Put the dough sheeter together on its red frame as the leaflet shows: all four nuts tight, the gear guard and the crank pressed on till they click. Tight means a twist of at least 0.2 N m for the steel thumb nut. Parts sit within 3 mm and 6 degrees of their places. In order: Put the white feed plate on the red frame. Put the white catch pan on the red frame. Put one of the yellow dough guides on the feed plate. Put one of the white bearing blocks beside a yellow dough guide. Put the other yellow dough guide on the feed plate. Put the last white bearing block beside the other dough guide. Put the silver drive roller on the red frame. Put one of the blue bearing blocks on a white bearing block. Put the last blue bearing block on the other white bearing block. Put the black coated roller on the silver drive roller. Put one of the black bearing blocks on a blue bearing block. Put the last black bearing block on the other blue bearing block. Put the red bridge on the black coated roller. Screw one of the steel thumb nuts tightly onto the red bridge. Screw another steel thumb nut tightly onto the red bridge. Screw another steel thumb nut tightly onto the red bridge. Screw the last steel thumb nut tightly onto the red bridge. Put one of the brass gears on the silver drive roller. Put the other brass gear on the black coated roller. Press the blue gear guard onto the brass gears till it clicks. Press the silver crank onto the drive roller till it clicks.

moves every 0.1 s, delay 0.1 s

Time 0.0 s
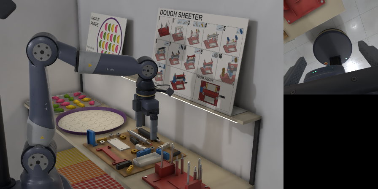C518 R502636567500600500542500409110e421559553

hold
B503503500
B511512500
R500500501 B521523500
B530533500
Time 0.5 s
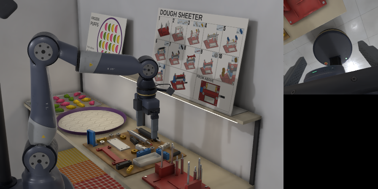C518 R503636571501600501542500409110e421559556

B536539500
B538541500
B537540500
B531534500
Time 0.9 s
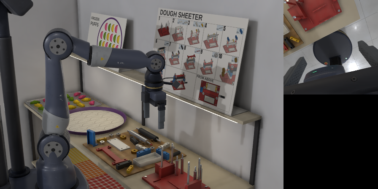C518 R511636596500600500542500409110e430559582

B522525500
B512514500
hold
hold
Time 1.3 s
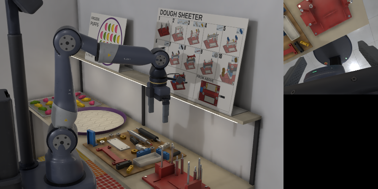C518 R514636606500600500542500409110e432559591

hold
hold
R497495509
R493489518500499500500
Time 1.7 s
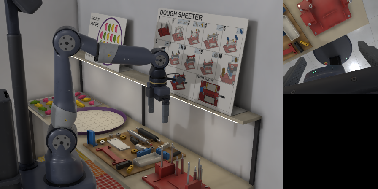C518 R514636605500600500542500409110e432559591

R488482530
R484477539500498500500
R479475544500498500500
R476475545500498500500
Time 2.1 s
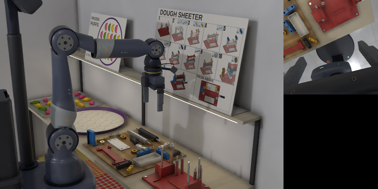C518 R507626622501600500544499410110e428558591

R472476544501498500500
R468477543501498501500
R466478540500498501500
R462479540500497500500
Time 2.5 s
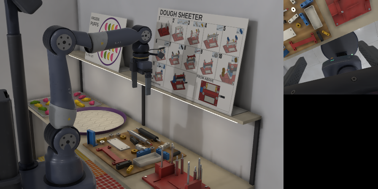C518 R495617638500600500547500412110e425558591

R459480537501497500500
R456482534501498501500
R454483531501498501500
R451485528500497501500
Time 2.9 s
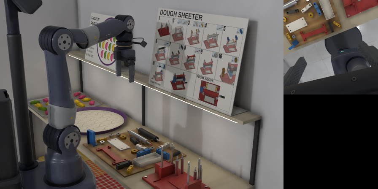C518 R477609654501600500550499413110e423558590

R449487524500497501500
R447489521501497500500
R446491516501498500500
R445492512500498501500
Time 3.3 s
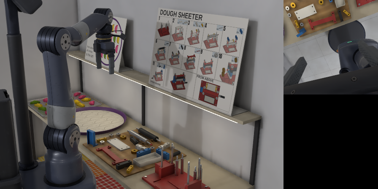C518 R452603665501600500554499416110e422558587

R449494507500497501500
R457497504
R468499501500499501500
R478500499500499501500
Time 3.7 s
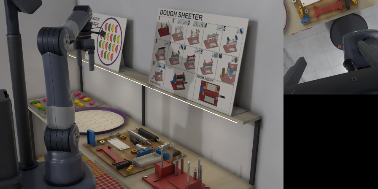C518 R434602667501600500556499417110e422558585

R489500499
hold
hold
hold
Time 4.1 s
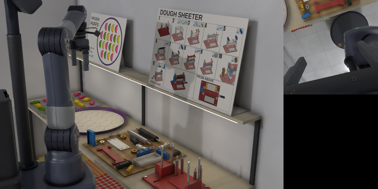C518 R430602667501600500557499418110e422558585

hold
hold
R501499498
hold
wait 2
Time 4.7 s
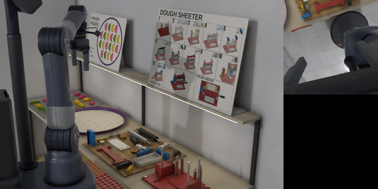C518 R430602667500600500557500418110e422558584

R504503502500493500500
R508509506500485500500
R515523512500477501500
R521535518500473501490
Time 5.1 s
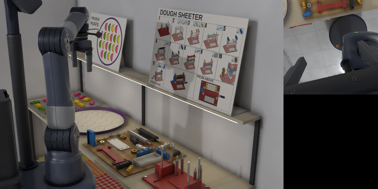C518 R432605669500600500569500427110e422558586

R525544522500472500500
R526548523500472500482
R526549522500474500500
R527551522501474500490
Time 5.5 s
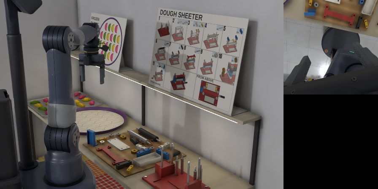C518 R443624679499600499592500461090e424558595

R526552522501475500500
R525552522501476500496
R525551521501477499500
R525553521501477499500
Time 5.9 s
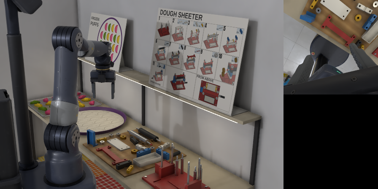C518 R454646689499600499600501497077e429561610

R523552520500477500500
R522553519500477500500
R521554518501478500500
R519554517501479500500
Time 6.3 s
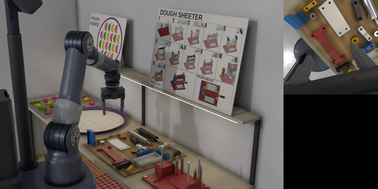C518 R463670697500600499595501531077e437568627

R516551514501481500500
R512545510501484500500
R507535506501489499500
R503522503501495499500
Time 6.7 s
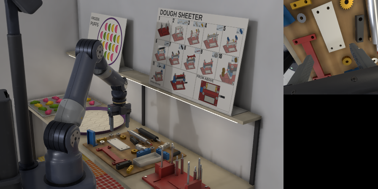C518 R470693703500600499583501556077e445580643

R500510500
R500503499
hold
hold
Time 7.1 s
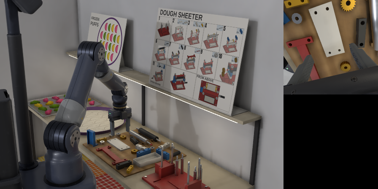C518 R470695704500600500582500557077e446581645

hold
hold
hold
R499498499
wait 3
R500508500500500500497
R501518500
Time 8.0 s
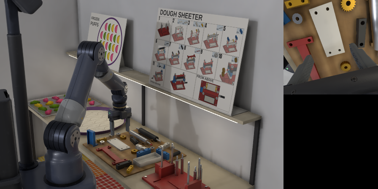C518 R470695704500600500582500557077e446581645

R501527500
R501530499
R500526499501500500500
R500520499
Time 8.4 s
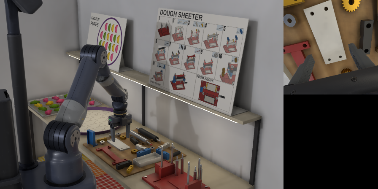C518 R470706704500600499582500557074e448586650

R500515499
R500511499
R500506499
hold
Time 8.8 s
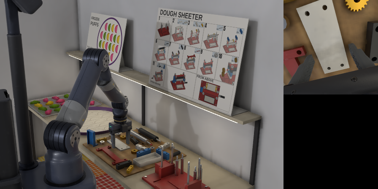C518 R470713704500600500582500557074e449590653

hold
R500499499500500500474
hold
hold
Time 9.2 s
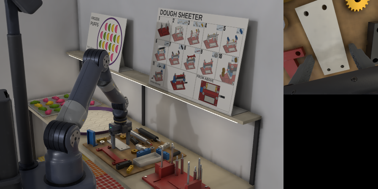C518 R471714704500600500582500557070e450591653

hold
hold
hold
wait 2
R500488498
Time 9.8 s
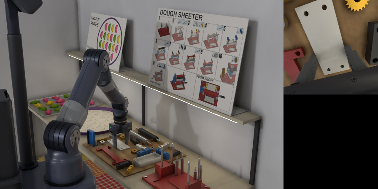C518 R471714704500600500582500557057e450591653

R502476496
R510467488
R519463477
R527462468
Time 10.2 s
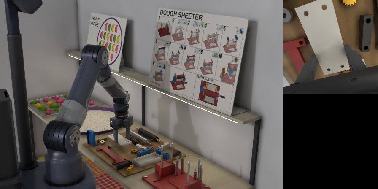C518 R475701699500600500582500557057e449582645

R531466464
R534470461
R535473459
R536475459
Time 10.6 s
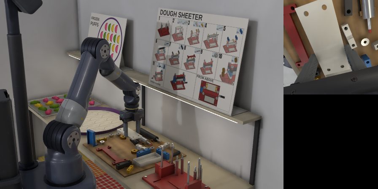C518 R487689685500600501582500557057e452575634

R537477457
R538478457
R537480457
R537482457
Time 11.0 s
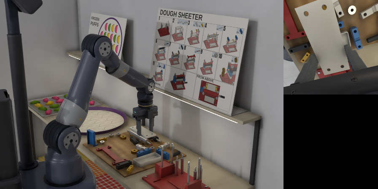C518 R504680667500600501582500557057e455570621

R538483457
R539485456
R538487457
R539488456
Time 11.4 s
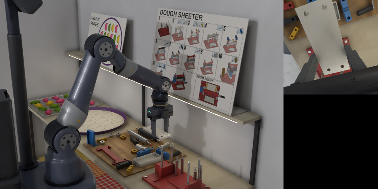C518 R520673649500600500582500557057e459569612

R539490455
R538493456
R538497456
R536504459
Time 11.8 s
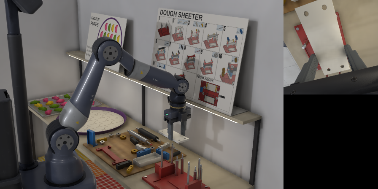C518 R537669630500600500582500557057e466571605

R533511463
R521521475
R511528487
R504527495
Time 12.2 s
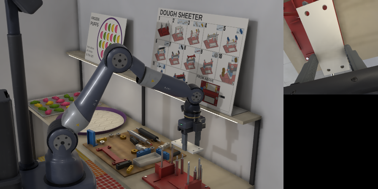C518 R550678616500600500582500557057e478578600

R500520499
R498510500
hold
hold
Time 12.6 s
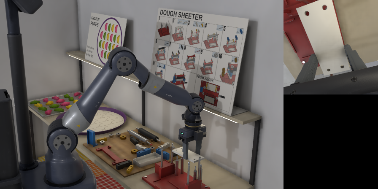C518 R550684616500600500582500557057e480579601

hold
R500499499
hold
R500499499
R502499499502500501500
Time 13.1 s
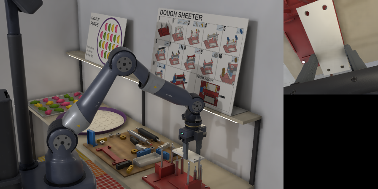C518 R550683616501600500582500557057e480579601

R503500498503500501500
R502502498
R500504499
R499505500
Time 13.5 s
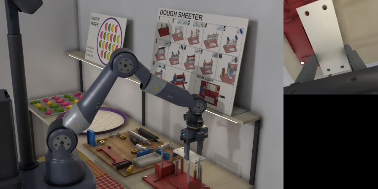C518 R551684615500600502582499557057e481581600

R499505500
R499505500
R499505499
R500504499
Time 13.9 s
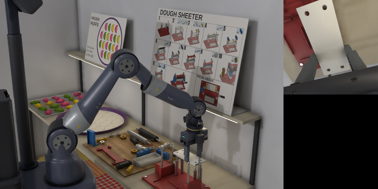C518 R551687615500600502582499557057e482581600

R500504499
R499504500
R499505500
R499505500
